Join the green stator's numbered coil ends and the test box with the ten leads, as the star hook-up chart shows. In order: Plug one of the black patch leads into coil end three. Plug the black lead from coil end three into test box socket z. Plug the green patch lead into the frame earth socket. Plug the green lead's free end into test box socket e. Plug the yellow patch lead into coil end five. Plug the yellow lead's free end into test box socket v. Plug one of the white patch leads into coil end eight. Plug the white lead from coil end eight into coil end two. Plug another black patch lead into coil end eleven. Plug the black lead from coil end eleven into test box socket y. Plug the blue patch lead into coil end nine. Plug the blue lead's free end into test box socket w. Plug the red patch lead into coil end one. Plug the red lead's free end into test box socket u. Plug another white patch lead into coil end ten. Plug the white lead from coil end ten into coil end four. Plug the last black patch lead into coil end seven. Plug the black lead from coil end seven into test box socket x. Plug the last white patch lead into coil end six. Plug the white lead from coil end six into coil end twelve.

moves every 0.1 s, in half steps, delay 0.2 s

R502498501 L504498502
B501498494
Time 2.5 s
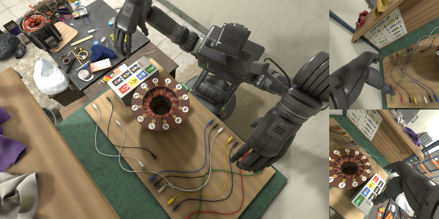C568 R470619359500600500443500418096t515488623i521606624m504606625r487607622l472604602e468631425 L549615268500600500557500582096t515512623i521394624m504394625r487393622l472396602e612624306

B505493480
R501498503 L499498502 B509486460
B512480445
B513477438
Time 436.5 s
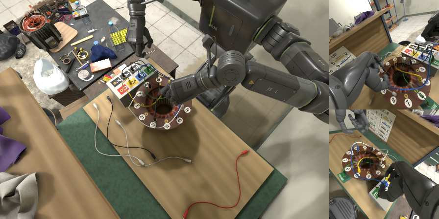C568 R480641368528595490456504410014t517526606i517567607m507543574r490541566l479539560e454622466 L504635315480596519594514531014t517474606i518432608m506456575r490460566l479461560e611606292

R607504490496502498500 L574504419490510493500e565522505
R608508487496502498500 L575516422490510493500
R607512481496502498500 L572522423492510494500
R603522475496502498500e511478406 L571536424492508494500
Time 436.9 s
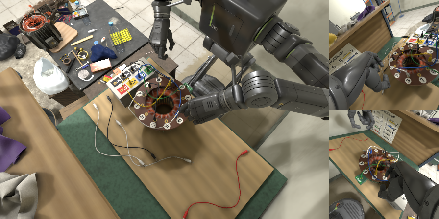C568 R502642365529595487454502411014t517526606i517567607m507543574r490541566l479539560e453618457 L520635298486598514597511523014t517474606i518432608m506456575r490460566l479461560e625610292

R597530470496502498500e519480399 L568544427494508495500
R590540461 L563552431494508495500
R581546454499502497500 L561556435494506495500
R572558449499502497500 L560564437494506495500
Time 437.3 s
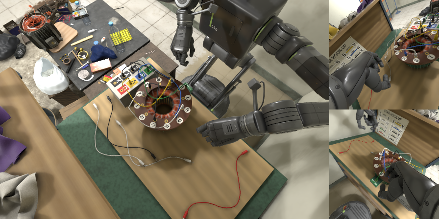C568 R523648359529594485453500412014t517526606i517567607m507543574r490541566l479539560e456613438 L535643282490599511598508517014t517474606i518432608m506456575r490460566l479461560e635618294

R563562445 L559566439496506495500
R557566442 L559566439495506497500e530518511
R552562444 L558564438495506497500e524512510
R545554453 L559564439493506496500
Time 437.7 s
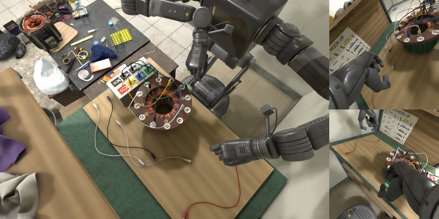C568 R539661346530594484452501412014t517526606i517567607m507543574r490541566l479539560e465619412 L549659267494600507599505511014t517474606i518432608m506456575r490460566l479461560e644624297

R535542464 L558566440494506495500
R519522481 L558564440496504495500
L558564438496504495500
L559564439493506496500
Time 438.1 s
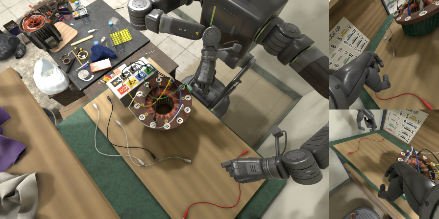C568 R546670338530594484452501412014t517526606i517567607m507543574r490541566l479539560e471623403 L559671255497600505600503507014t517474606i518432608m506456575r490460566l479461560e647626298

L558562440493506496500
L550554447495506497500
L539542460496504498500
L520522479
